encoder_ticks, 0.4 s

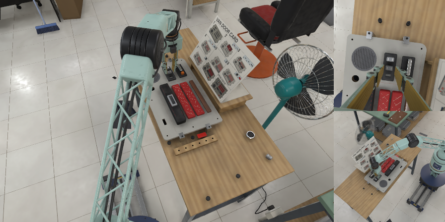R joints 33 54 62 0 64 -33, 860 -544 102, 0 0 -100, -1 -100 0, 42. Torso joints 30. Base. Camera -38 -177 1036, 53 -21 -82, -36 -93 0
2426,2658,2758,2046,2776,1676,42,30,0,0,2048

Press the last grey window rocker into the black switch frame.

2467,2584,2887,2046,2723,1699,50,30,0,0,2048
